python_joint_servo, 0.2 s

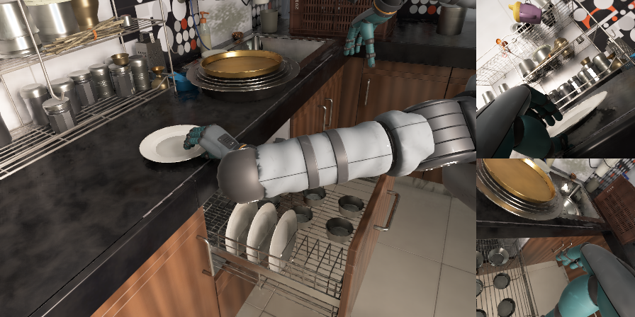R joints 111 11 -84 75 -106 88 -116, 529 23 1026, 0 0 -100, 100 0 0, 96, tips 15 -12 123, 21 106 124, 4 106 125, -13 107 122, -28 104 102. L joints 46 83 -81 111 -30 -76 122, 475 481 865, 63 52 -57, -44 -37 -82, 20, tips 15 -30 124, 21 -65 125, 4 -65 125, -12 -66 122, -28 -68 109. Torso joints 618. Camera -300 543 1318, 82 -17 -54, -24 -97 -6
right.servo_j([1.931, 0.184, -1.473, 1.316, -1.855, 1.543, -2.018])
right.gripper.move(0.096)
right.move_thumb(0.015, -0.012, 0.123)
right.move_index(0.021, 0.106, 0.124)
right.move_middle(0.004, 0.106, 0.125)
right.move_ring(-0.013, 0.107, 0.122)
right.move_little(-0.028, 0.104, 0.102)
left.servo_j([0.804, 1.451, -1.409, 1.935, -0.518, -1.322, 2.125])
left.gripper.move(0.020)
left.move_thumb(0.015, -0.030, 0.124)
left.move_index(0.021, -0.065, 0.125)
left.move_middle(0.004, -0.065, 0.125)
left.move_ring(-0.012, -0.066, 0.122)
left.move_little(-0.028, -0.068, 0.109)
torso.move(0.618)

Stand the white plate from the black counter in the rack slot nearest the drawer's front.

right.servo_j([1.931, 0.182, -1.473, 1.314, -1.855, 1.543, -2.019])
left.servo_j([0.803, 1.448, -1.410, 1.929, -0.521, -1.321, 2.127])
left.gripper.move(0.022)
left.move_thumb(0.014, -0.027, 0.124)
left.move_index(0.021, -0.062, 0.125)
left.move_middle(0.004, -0.062, 0.125)
left.move_ring(-0.012, -0.063, 0.122)
left.move_little(-0.028, -0.065, 0.109)
